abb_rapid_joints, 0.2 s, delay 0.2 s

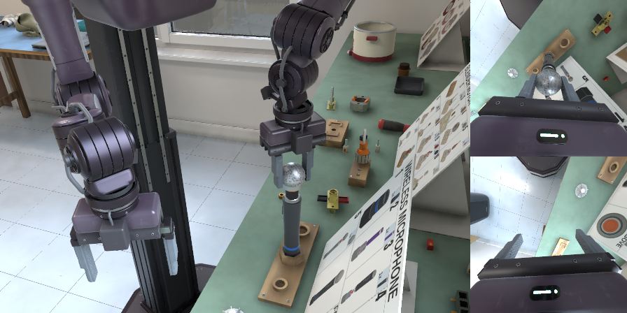R joints -5 -7 23 113 -16 -105 32, 392 -320 1010, 0 0 -100, 64 76 0, 110. L joints 79 17 -107 94 -71 -12 144, 404 29 1002, 0 0 -100, 39 92 0, 48. Torso joints 945. Base. Camera 867 -514 1491, -64 56 -52, 68 73 -6
T_ROB_R: MoveAbsJ [-5.3,-7.2,22.7,112.6,-16.2,-105.4,32.4], vmax, fine, tool0;
T_ROB_R: g_MoveTo 110.0;
T_ROB_L: MoveAbsJ [78.7,17.1,-106.9,94.5,-70.6,-12.3,143.9], vmax, fine, tool0;
T_ROB_L: g_MoveTo 48.2;
Set_torso [945.2];
Set_base [0.0,0.0,0.0];

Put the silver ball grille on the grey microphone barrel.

T_ROB_L: MoveAbsJ [77.7,16.7,-107.5,93.1,-69.5,-12.9,142.9], vmax, fine, tool0;
T_ROB_L: g_MoveTo 38.4;
Set_base [-0.2,0.0,0.0];
